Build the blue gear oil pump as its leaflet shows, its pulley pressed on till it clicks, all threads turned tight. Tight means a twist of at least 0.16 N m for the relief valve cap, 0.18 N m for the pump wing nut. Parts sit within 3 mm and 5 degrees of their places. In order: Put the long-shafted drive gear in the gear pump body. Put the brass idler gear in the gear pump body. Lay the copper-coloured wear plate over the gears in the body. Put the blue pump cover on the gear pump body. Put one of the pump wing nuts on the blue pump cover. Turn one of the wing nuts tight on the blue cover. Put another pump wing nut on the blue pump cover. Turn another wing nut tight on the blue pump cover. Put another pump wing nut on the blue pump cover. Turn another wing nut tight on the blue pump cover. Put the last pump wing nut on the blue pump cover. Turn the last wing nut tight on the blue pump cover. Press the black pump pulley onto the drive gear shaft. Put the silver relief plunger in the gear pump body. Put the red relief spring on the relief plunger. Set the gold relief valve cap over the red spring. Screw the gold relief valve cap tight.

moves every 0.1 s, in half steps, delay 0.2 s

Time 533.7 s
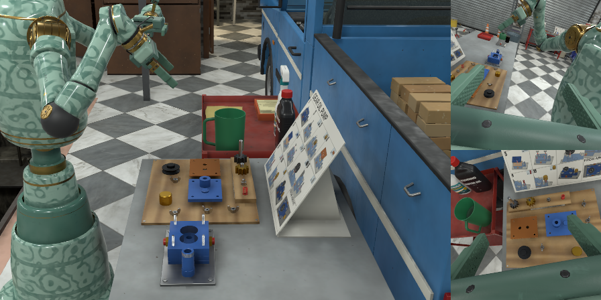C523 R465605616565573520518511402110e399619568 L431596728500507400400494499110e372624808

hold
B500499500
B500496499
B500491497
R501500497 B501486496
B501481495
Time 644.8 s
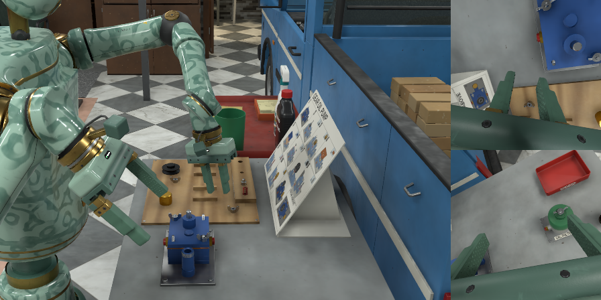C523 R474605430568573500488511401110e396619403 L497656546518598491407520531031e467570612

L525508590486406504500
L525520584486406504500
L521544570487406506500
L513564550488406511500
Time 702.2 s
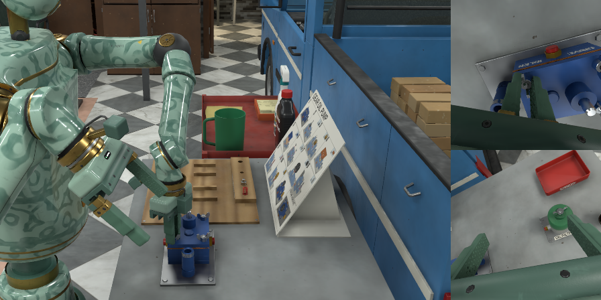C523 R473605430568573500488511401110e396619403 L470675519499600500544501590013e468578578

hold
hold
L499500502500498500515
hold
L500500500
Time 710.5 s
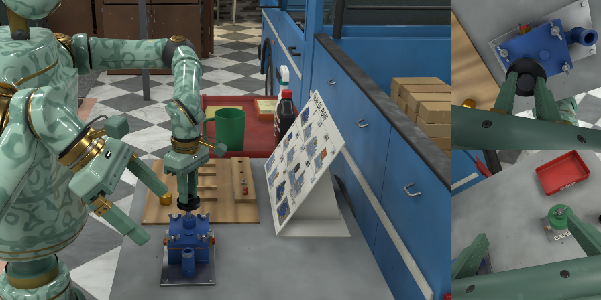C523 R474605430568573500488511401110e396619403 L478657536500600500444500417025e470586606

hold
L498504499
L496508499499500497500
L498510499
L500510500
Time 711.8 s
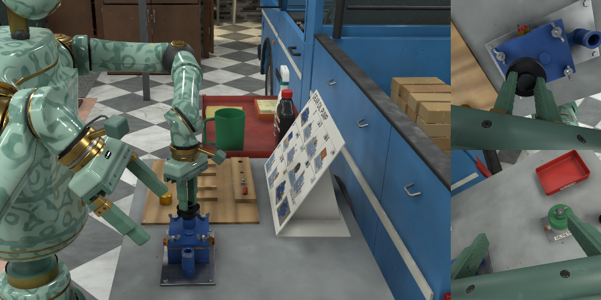C523 R474605430568573500488511401110e396619403 L478662536501600499444500417025e470589606

L498508499
L498508499
hold
hold
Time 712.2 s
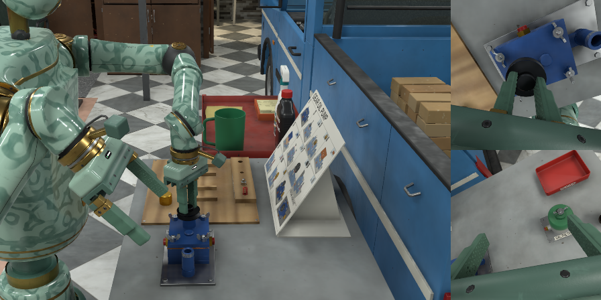C523 R474605430568573500488511401110e396619403 L478664536501600499444500417025e470590606

hold
L497508501
L497512501
L497514501
L497518501
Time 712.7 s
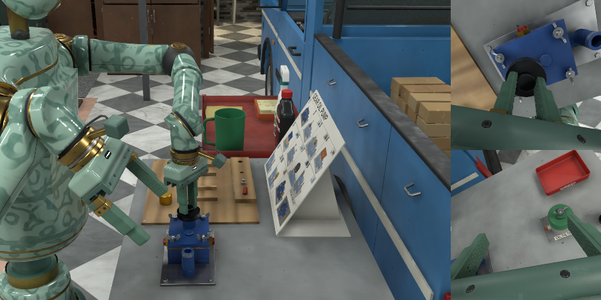C523 R473605430568573500488511401110e396619403 L478664536501600499444500417025e470590606

L497520501
L497520501
L497522501
L497524501
hold
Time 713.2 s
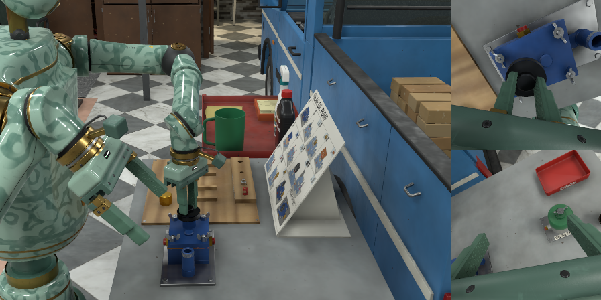C523 R473605430568573500488511401110e396619403 L478664536501600499444500417025e469591606

L497522501
L497516501
L497510501
L497502501
L497498501
L498496499
hold
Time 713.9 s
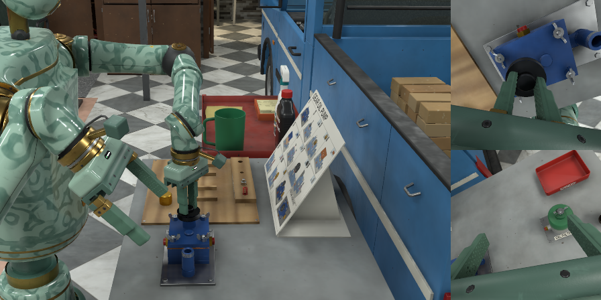C523 R474605430568573500488511401110e396619403 L478664536501600499444499417025e469591606

hold
L498498499
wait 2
L497506501
L497512501
L497518501
L497522501
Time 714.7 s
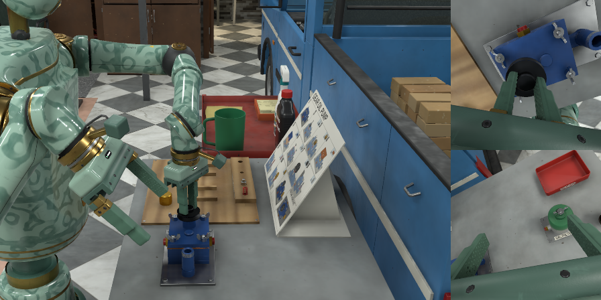C523 R474605430568573500488511401110e396619403 L478664536501600499444500417025e470591606

L497524501
L497528501
L497530501
hold
L497532501
L497530501
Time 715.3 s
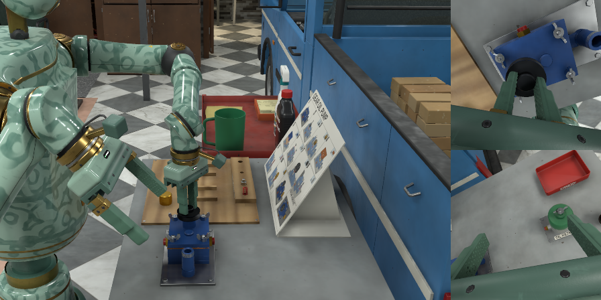C523 R473605430568573500488511401110e396619403 L478664536501600499444499417025e469591606

L497522501
L497514501
L497506501
L498498499
hold
L498496499
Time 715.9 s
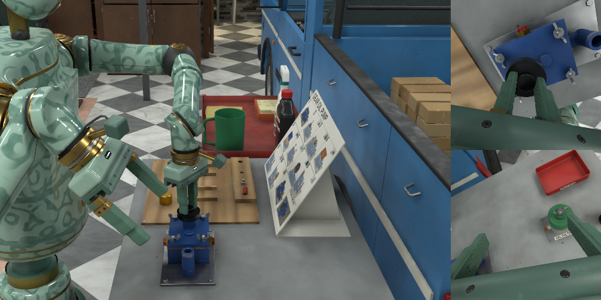C523 R474605430568573500488511401110e396619403 L478664536501600499444499417025e470591606

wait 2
L498500499500500500512
L498498499
L499484502
L503466505
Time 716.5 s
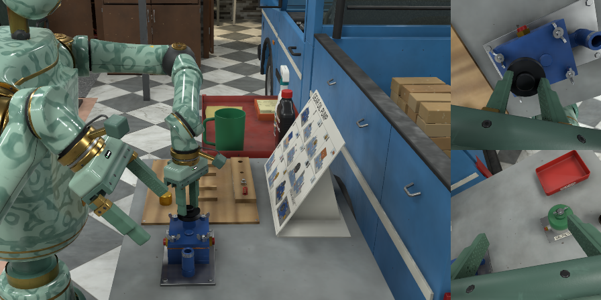C523 R474605430568573500488511401110e396619403 L478664536501600499444500417037e470590605

L512448523496494492500
L524440543492488487500
L541458576490484480500
L555482602488480473500
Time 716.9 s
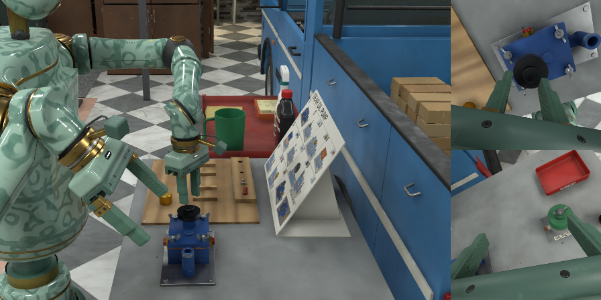C523 R474605430568573500488511401110e396619403 L480655539505600497446500416037e469586609

L561496616490476472500
L562498619493474475500
L559498618497476482500
L555498621501476490500
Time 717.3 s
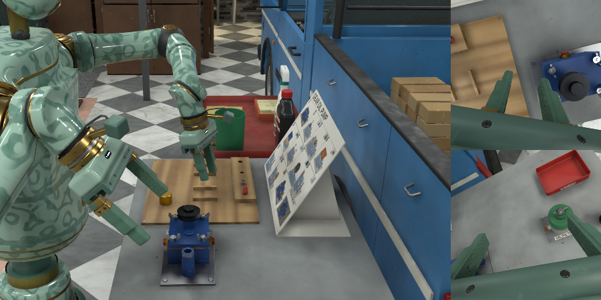C523 R474605430568573500488511401110e396619403 L492652561524597492460502408037e462584630

L555500621504474495500
L555500621503474497500
L554504620503474499500
L550512617501474503500e475500526
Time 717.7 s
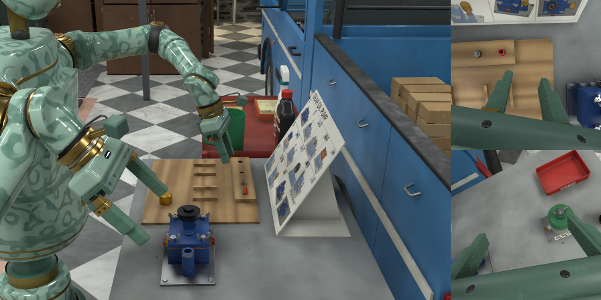C523 R473605430568573500488511401110e396619403 L504652586532595497478505402037e451584646

L540544597500476513500
L527576572497476522500
L511588537495476530500
L498582512493476534500
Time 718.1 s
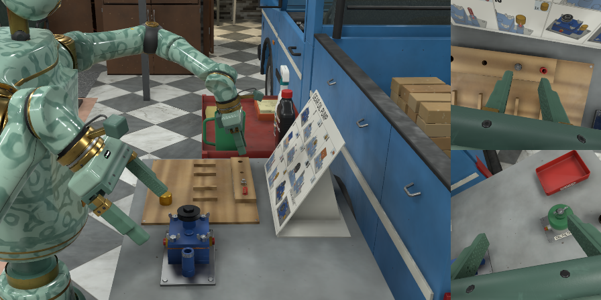C523 R473605430568573500488511401110e396619403 L514658609526597503496504400037e446586652

L492562499495480528500
L492542498497486522500
L494520498498492512500
hold
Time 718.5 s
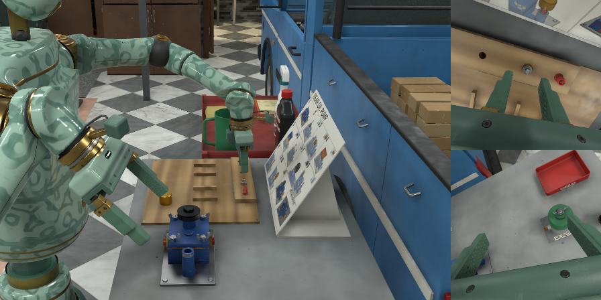C523 R474605430568573500488511401110e396619403 L514674612503600501512500401037e452594645

hold
hold
hold
L503514499500500500486
L507528498
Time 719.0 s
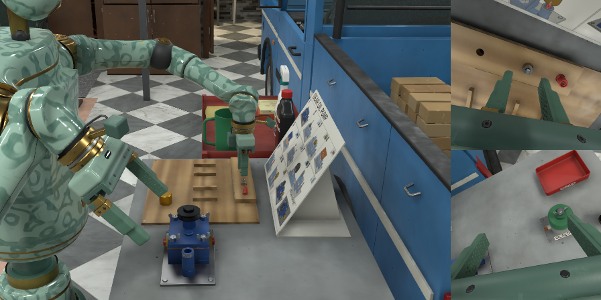C523 R473605430568573500488511401110e396619403 L514675612500600500514500401037e454595642

L505534497
L503528499
L498516499
L500504500
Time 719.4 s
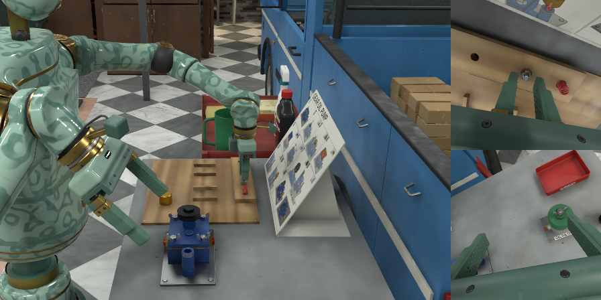C523 R474605430568573500488511401110e396619403 L515680612500600500514500401023e455598640

hold
L500500500500500500477
hold
hold
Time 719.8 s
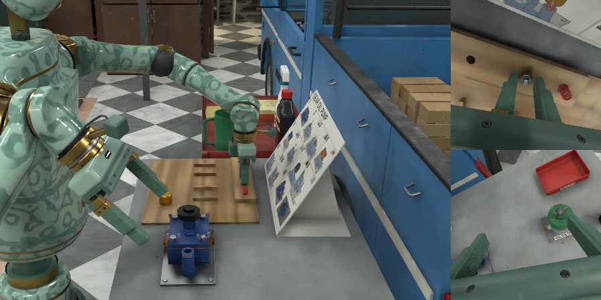C523 R474605430568573500488511401110e396619403 L515682612500600500514500401023e455599640

hold
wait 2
L497480501
L497454501501502498500
L502422501501506492500
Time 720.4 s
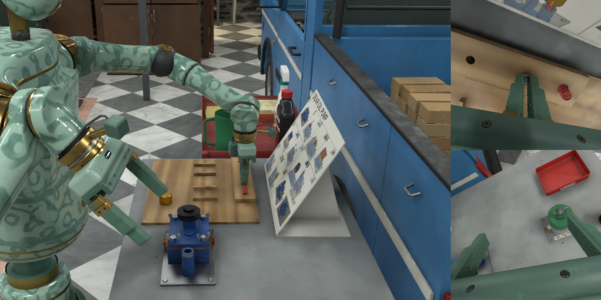C523 R474605430568573500488511401110e396619403 L515683612500600500514500401007e455599640

L503398499502510488500
L501378490504516480500
L497374470504522474500
L483402429502524473500
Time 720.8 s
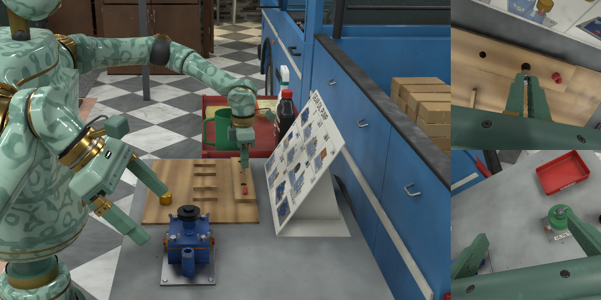C523 R474605430568573500488511401110e396619403 L515668612506600501510500400007e452591645

L470442391502526475500
L462474370500526479500
L460492363497526484500e534494460
L456500362494526492500
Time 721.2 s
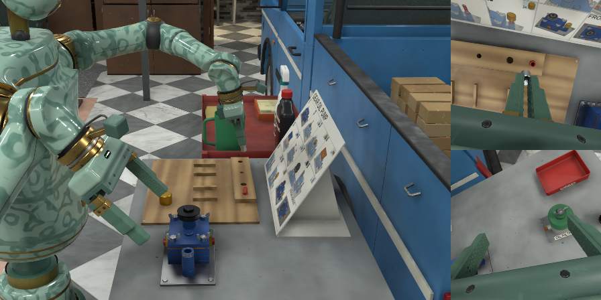C523 R473605430568573500488511401110e396619403 L512647598525597501493503400007e449582648

L455500361494526498500
L453500361495526503500
L454500363495526503500
L452500363496526501500
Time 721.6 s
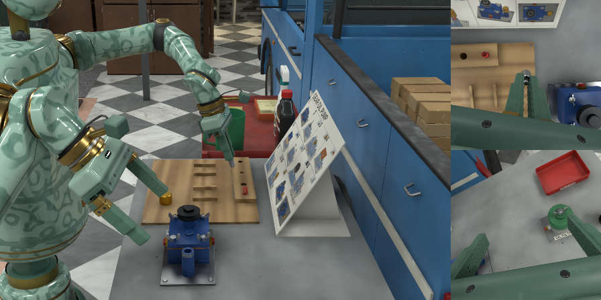C523 R474605430568573499488511401110e396619403 L503646569532595493475502403007e458581637

L452500363496526501500
L452500363500526506500
L451504364505526512500
L451516373509524518500
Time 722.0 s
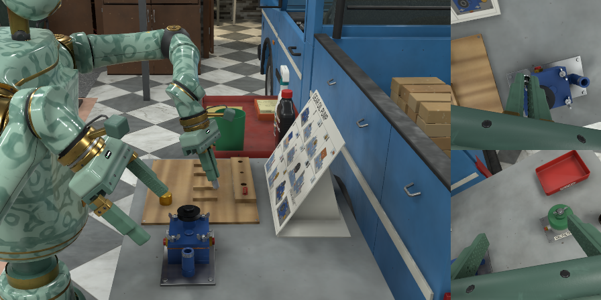C523 R474605430568573499488511401110e396618403 L493646540529595485457499410007e467582618

L455534387513524519500
L466558422517524520500
L480574458521524519500
L490564486518520516500
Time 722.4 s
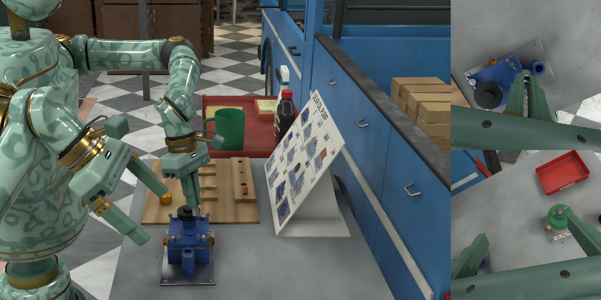C523 R474605430568573499488511401110e396618403 L483650512515598488441499419007e470584590

L496546501513514513500
L499524504506508506500
L499508502
hold
